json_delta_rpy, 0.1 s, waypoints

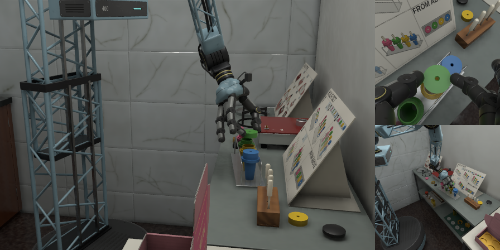R 714 -41 162, 57 -28 -77, -43 -90 2, 43, tips 0 -35 176, 30 97 176, 0 32 178, -30 98 175. Camera 1111 -1269 527, -43 86 -27, 89 45 0

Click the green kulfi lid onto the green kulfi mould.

{"arm": {"position": {"x": -5.6, "y": 35.7, "z": -12.5}, "rotation": {"roll": -0.1, "pitch": 0.1, "yaw": 0.3}, "grip": 0.19, "thumb": {"thumb_x": 0.0, "thumb_y": 5.1, "thumb_z": -1.4}, "index": {"index_x": 0.0, "index_y": -0.1, "index_z": 0.1}, "middle": {"middle_x": 0.0, "middle_y": -8.6, "middle_z": -2.0}, "ring": {"ring_x": 0.0, "ring_y": -0.4, "ring_z": 0.2}}}
